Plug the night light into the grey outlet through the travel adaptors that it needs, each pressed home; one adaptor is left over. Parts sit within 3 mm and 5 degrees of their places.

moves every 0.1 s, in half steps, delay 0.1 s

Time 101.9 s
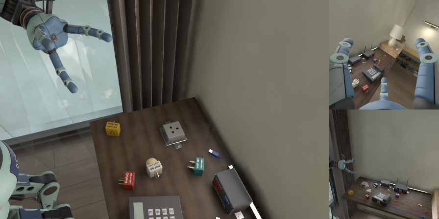C550 R453590359572507431431516429142t500418647i571541647m429541647e357538350

hold
B502497500
B506490500
B510482500
B514476500
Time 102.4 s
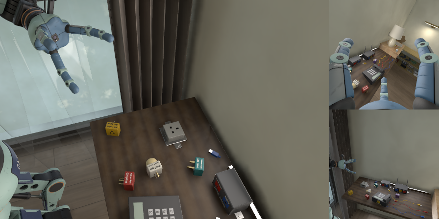C550 R455590358572506431431516429142t500418647i571541647m429541647e359538349

B515474500
B513477500
B509485500
hold
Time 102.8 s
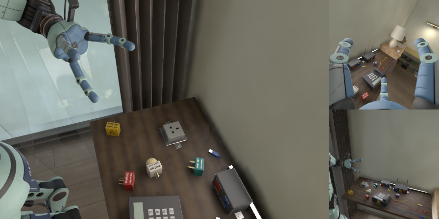C550 R467591352572507431431516429142t500418647i571541647m429541647e370538343

hold
hold
hold
hold
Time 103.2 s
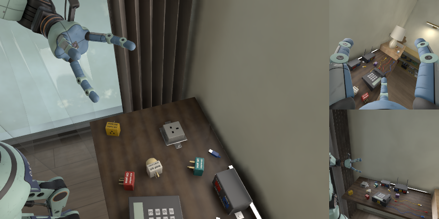C550 R467590352572506431431516429142t500418647i571541647m429541647e371538342

hold
hold
Rt500505500i496498500m504498500
Rt500507500i487493503m513493503
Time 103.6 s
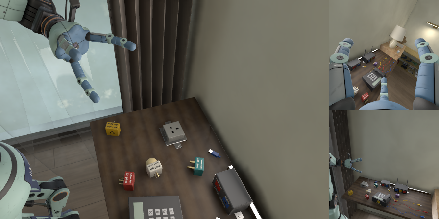C550 R467590352572507431431516429142t500418647i571541647m429541647e371538342

Rt500507500i472484506m528484506
Rt500508499i472484504m528484504
Rt500506500i472484501m528484501
Ri473484497m527484497
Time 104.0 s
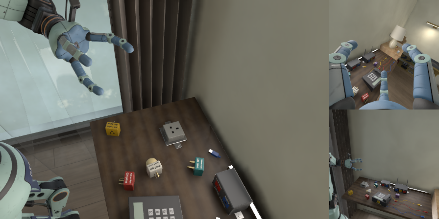C550 R467590352572507431431516429100t500428647i544526652m456526652e371538342

Ri475485495m525485495
Ri480488496m520488496
Ri488493497m512493497
hold
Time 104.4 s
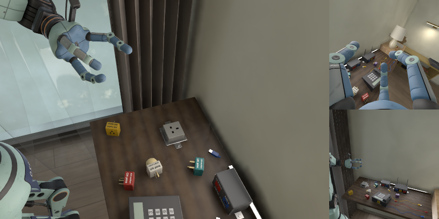C550 R467590352572507431431516429056t500431647i517510648m483510648e371538342

hold
hold
R500502500505502497500
R500504502513504493500
R500508502522506489500
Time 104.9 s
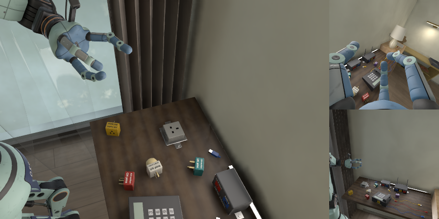C550 R467591352572507431431518430051t500431647i514508647m487508647e371538343

R500514502528508486500
R500520502530510486500
R503526504532512486500
R505530503532514486500
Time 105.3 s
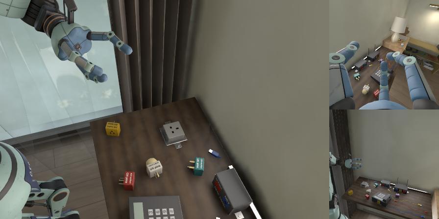C550 R467594352569514429430537439051t500431647i513508647m487508647e372538344

R505532503530516486500
R507534505528516486500
R509536506527518484500
R511534506527520484500
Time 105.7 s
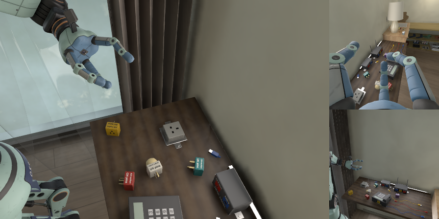C550 R468601353562524426429557459051t500431647i513508647m487508647e377539348

R511534504527520484500
R513534504527520484500
R513534506525520483500
R515532505525522483500
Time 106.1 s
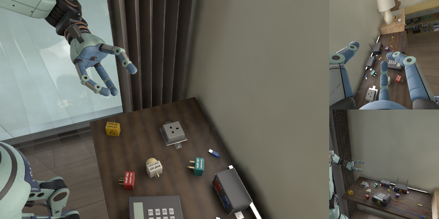C550 R471609354554532423433572483051t500431647i513508647m487508647e383541353

R515530505523522483500
R517530505523522483500
R517530505521522484500
R517528505521524482500
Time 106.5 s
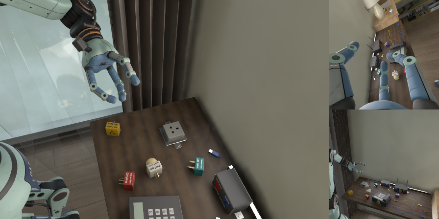C550 R474616355546540421443581508051t500431647i513508647m487508647e389543358

R520528506521524482500
R522526506520524480500
R519526504520524480500
R519524504521524482500
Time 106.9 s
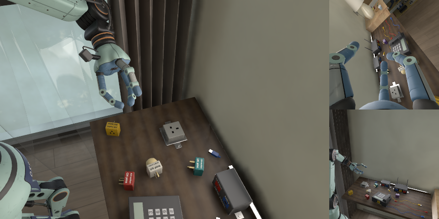C550 R478623356537547420459586531051t500431647i513508647m487508647e396546362

R521524504519524482500
R521524504518526480500
R521524502518526480500
R523522502518526480500
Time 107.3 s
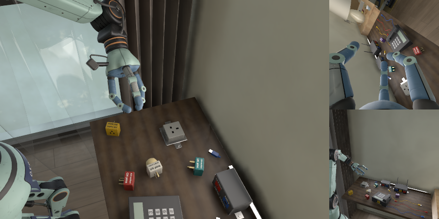C550 R482629357529554421479584550051t500431647i513508647m487508647e402549365

R523520502517526480500
R523522502516526478500
R523520502516526478500
R522520500517526480500
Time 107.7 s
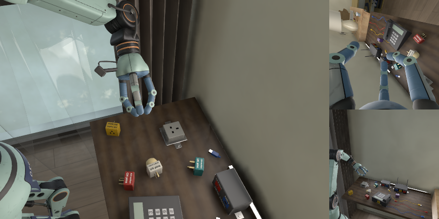C550 R487634357523560423504578562051t500431647i513508647m487508647e408552367

R524520499517526480500
R524518499515526481500
R522518500515528481500
R522520498515528481500
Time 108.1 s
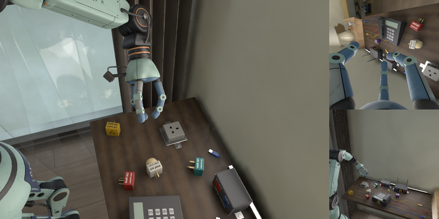C550 R492638357517566427528568568051t500431647i513508647m487508647e413555367

R524518495514528479500
R524516497514528479500
R524516497513528481500
R524518495513528481500
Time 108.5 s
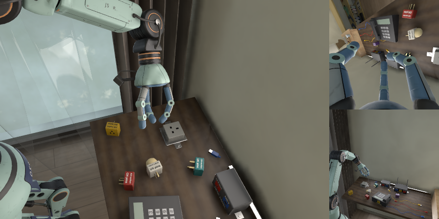C550 R497642356512572432553554566051t500431647i513508647m487508647e418559367

R524518495513528481500
R521516494513528481500
R522516496513530481500
R523518493513530481500
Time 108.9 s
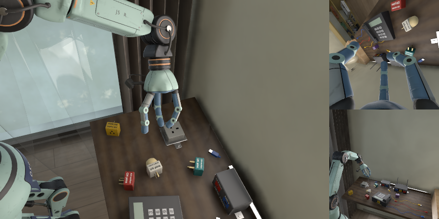C550 R502646355508577437573539556051t500431647i513508647m487508647e423562367

R523518493513530483500
R521516494513530483500
R521518492511530484500
R523516491511532482500
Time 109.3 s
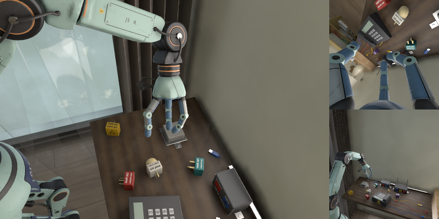C550 R507650354504582443589523540051t500431647i513508647m487508647e427565365

R523518491511532484500
R521518492511532484500
R521518492511532484500
R521518492511532486500
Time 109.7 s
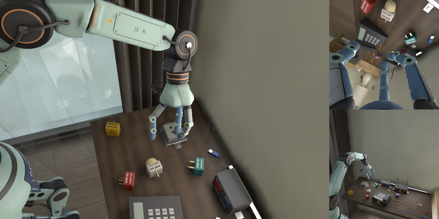C550 R512654352502586449598509518051t500431647i513508647m487508647e432569363

R521518492511532486500
R520518490509532486500
R518518490509532486500
R519520492509532486500
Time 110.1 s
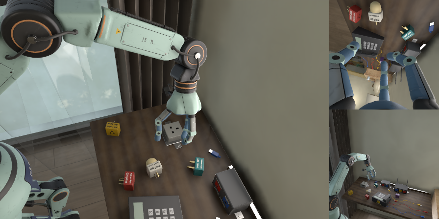C550 R516658350500590456600497494051t500431647i513508647m487508647e436572361

R518520490509532486500
R518520490509534486500
R518520490510534488500
R518520490510534488500
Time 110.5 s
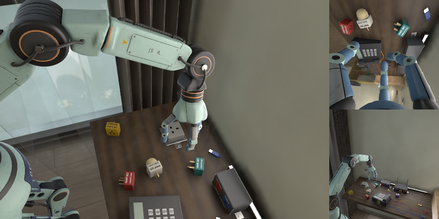C550 R520663349499593463594488468051t500431647i513508647m487508647e439576359

R519520492510532488500
R519520492510534490500
R516522491510534490500
R517522493508534490500
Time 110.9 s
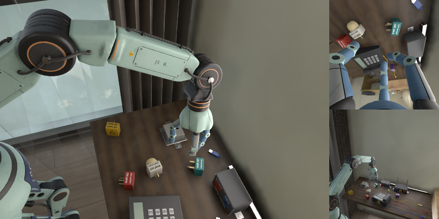C550 R524667347499596470581484444051t500431647i513508647m487508647e443580356

R517522493508534490500
R517522493510534490500
R515522493511534492500
R515524493511536492500
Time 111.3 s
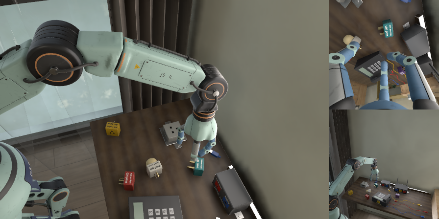C550 R528672345499597478562483424051t500431647i513508647m487508647e446584353

R515522495509536492500
R515522495509534494500
R515524495509534494500
R513524495509536494500
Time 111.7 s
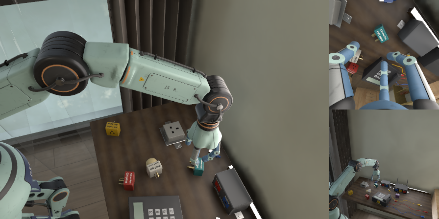C550 R531678344499599485538487409051t500431647i513508647m487508647e449589350

R511522496511534494500
R509520496511534496500
R505522497510536498500
R504518499508532498500
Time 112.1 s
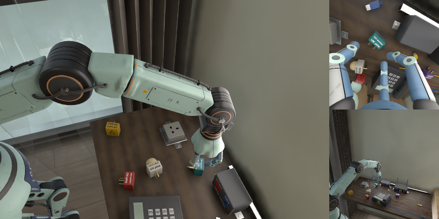C550 R534683343500600493512493401051t500431647i513508647m487508647e451593347

R500514500508528498500
R498512498506522499500
R498508498504516501500
hold
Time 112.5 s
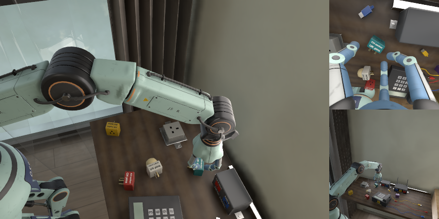C550 R534686343500600499490499401051t500431647i513508647m487508647e451594346

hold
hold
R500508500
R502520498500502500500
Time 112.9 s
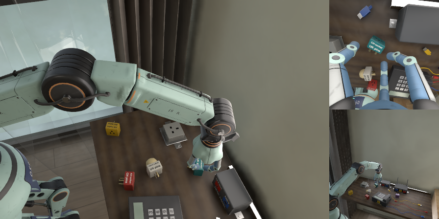C550 R534687343500600500487500401051t500431647i513508647m487508647e452594345

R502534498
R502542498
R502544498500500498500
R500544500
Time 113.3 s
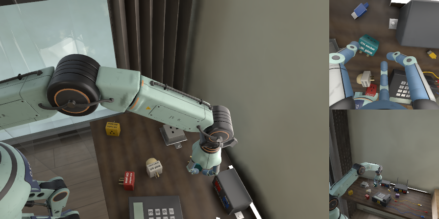C550 R534695343500600500486500401051t500431647i513508647m487508647e453598345

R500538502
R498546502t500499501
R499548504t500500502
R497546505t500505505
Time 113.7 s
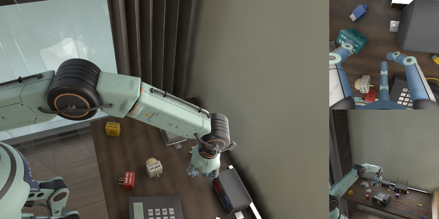C550 R535698343503600505486505401058t500420644i513508647m487508647e454600344

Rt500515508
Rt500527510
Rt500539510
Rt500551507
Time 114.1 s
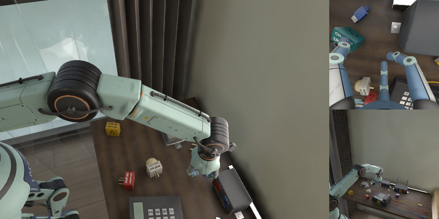C550 R535699344503600508486509401062t500414644i513508647m487508647e454600343

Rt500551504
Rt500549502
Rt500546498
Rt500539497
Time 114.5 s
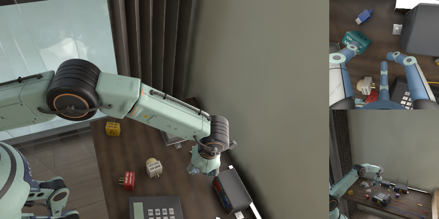C550 R535698345504599510486510401049t500433647i513508647m487508647e454600343

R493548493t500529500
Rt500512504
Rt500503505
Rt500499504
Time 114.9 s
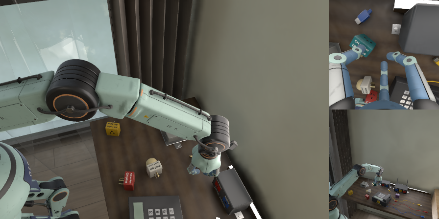C550 R535697344504600509486510401042t500443647i513508647m487508647e454600343

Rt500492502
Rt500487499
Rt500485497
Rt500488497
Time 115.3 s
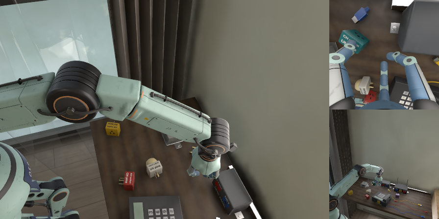C550 R535699343503600509486509401058t500420645i513508647m487508647e454600342

Rt500501501
Rt500520507
R495526503483500505500t500542510
Rt500553510
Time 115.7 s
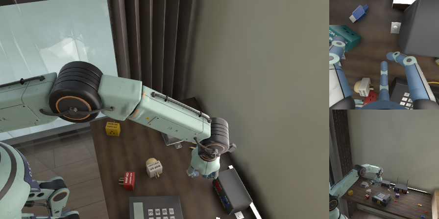C550 R535700344503600507486508401067t500407640i513508647m487508647e454601343

R493520497t500552507
R494508491t500552504
R495488493481502508500t500548500
R494462501483504505500t500537501
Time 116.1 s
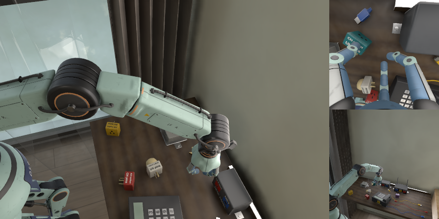C550 R535697344502600507485507401044t500441647i513508647m487508647e454600344

R499444525486506503500t500504504
R503438555490510502500t500478503
R505462568495512503500t500468500
R507484566498512500500t500475497
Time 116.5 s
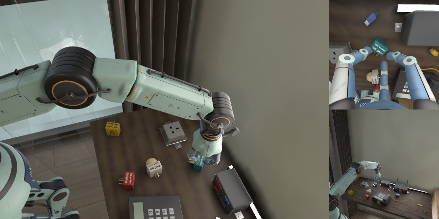C550 R535686351501600501479501402036t500452650i513508647m487508647e452595348

R505506548498510500500t500485497
R503514528500508500500t500493498
R502514512
R501506504
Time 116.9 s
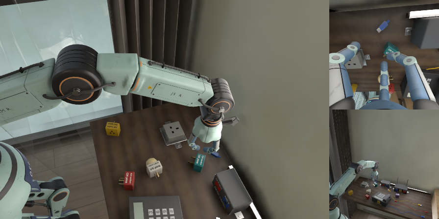C550 R536687361500600500472500404050t500432647i513508647m487508647e452598353

R500502502500500500500
hold
hold
R499498494
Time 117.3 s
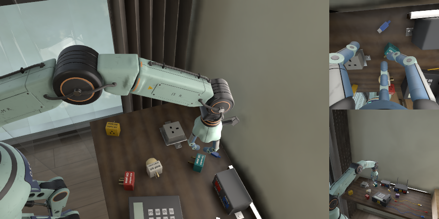C550 R536687361500600500472500404050t500431646i513508647m487508647e453599354

R497492484
R494484469500502498500
R490480451500504498500
R489490443500506500500
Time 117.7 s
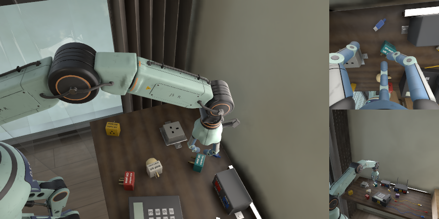C550 R535685356501600500471500404050t500431646i513508647m487508647e452596352

R489506447
R493516465498504502500
R497520484
R501516494
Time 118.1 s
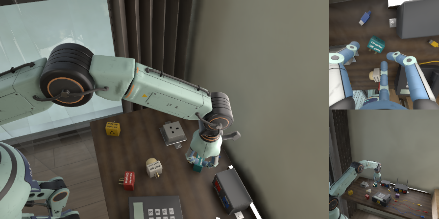C550 R533686347500600500468500405050t500431646i513508647m487508647e451593347

hold
hold
hold
R500512500500500502500
R498528502
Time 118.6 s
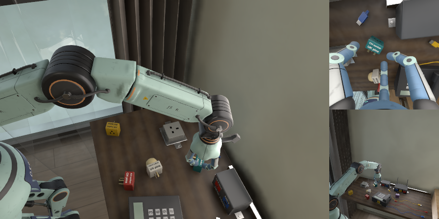C550 R533687346500600499468500405050t500431646i513508647m487508647e451594347

R498544502
R500552502502502500500
R500552502
R500542502
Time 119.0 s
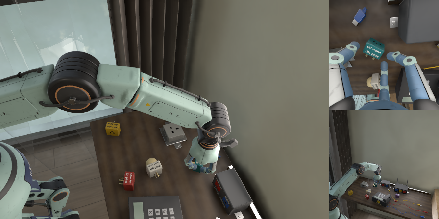C550 R533696347499600500467500406050t500431646i513508647m487508647e453599347

R501532504
R501520504
R500510502
hold
